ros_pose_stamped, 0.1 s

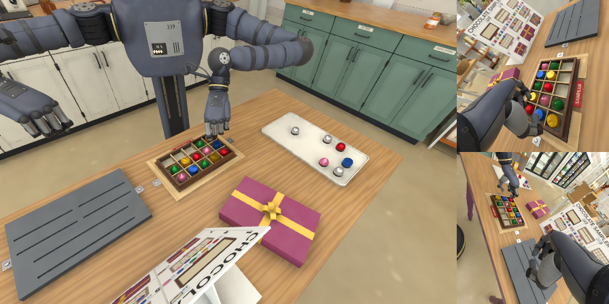R 500 -300 179, 0 0 -100, 50 87 0, 0, tips 17 35 107, 18 58 108, 7 43 74, -10 40 66, -21 39 60. L 465 72 55, 0 1 -100, -92 38 0, 21, tips 17 -22 107, 17 -72 108, 6 -43 74, -10 -40 66, -21 -39 59. Base. Camera 966 -67 515, -64 26 -72, 33 94 4
right_pose: {position: {x: 0.5004, y: -0.3001, z: 0.1791}, orientation: {x: -0.258, y: -0.966, z: -0.001, w: 0.000}}
right_gripper: {position: 0.0004}
right_thumb: {thumb_x: 0.0172, thumb_y: 0.0352, thumb_z: 0.1067}
right_index: {index_x: 0.0183, index_y: 0.0581, index_z: 0.1081}
right_middle: {middle_x: 0.0065, middle_y: 0.0431, middle_z: 0.0739}
right_ring: {ring_x: -0.0101, ring_y: 0.0401, ring_z: 0.0658}
right_little: {little_x: -0.0211, little_y: 0.0388, little_z: 0.0596}
left_pose: {position: {x: 0.4649, y: 0.0720, z: 0.0547}, orientation: {x: -0.556, y: 0.831, z: 0.001, w: 0.004}}
left_gripper: {position: 0.0213}
left_thumb: {thumb_x: 0.0169, thumb_y: -0.0217, thumb_z: 0.1067}
left_index: {index_x: 0.0168, index_y: -0.0724, index_z: 0.1082}
left_middle: {middle_x: 0.0064, middle_y: -0.0435, middle_z: 0.0742}
left_ring: {ring_x: -0.0101, ring_y: -0.0399, ring_z: 0.0659}
left_little: {little_x: -0.0211, little_y: -0.0388, little_z: 0.0592}
base: {forward: 0.0000, left: 0.0000, turn_left: 0.000}

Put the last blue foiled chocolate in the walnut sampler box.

right_pose: {position: {x: 0.5004, y: -0.2996, z: 0.1792}, orientation: {x: -0.258, y: -0.966, z: -0.001, w: 0.000}}
right_gripper: {position: 0.0010}
right_index: {index_x: 0.0182, index_y: 0.0580, index_z: 0.1081}
right_middle: {middle_x: 0.0065, middle_y: 0.0439, middle_z: 0.0738}
right_ring: {ring_x: -0.0102, ring_y: 0.0404, ring_z: 0.0653}
right_little: {little_x: -0.0216, little_y: 0.0395, little_z: 0.0589}
left_pose: {position: {x: 0.4889, y: 0.1206, z: 0.0556}, orientation: {x: -0.563, y: 0.826, z: -0.001, w: 0.000}}
left_gripper: {position: 0.0210}
left_thumb: {thumb_x: 0.0169, thumb_y: -0.0215, thumb_z: 0.1067}
left_index: {index_x: 0.0169, index_y: -0.0725, index_z: 0.1082}
left_middle: {middle_x: 0.0064, middle_y: -0.0436, middle_z: 0.0738}
left_ring: {ring_x: -0.0102, ring_y: -0.0398, ring_z: 0.0659}
left_little: {little_x: -0.0207, little_y: -0.0388, little_z: 0.0592}
base: {forward: -0.0002, left: 0.0000, turn_left: 0.000}
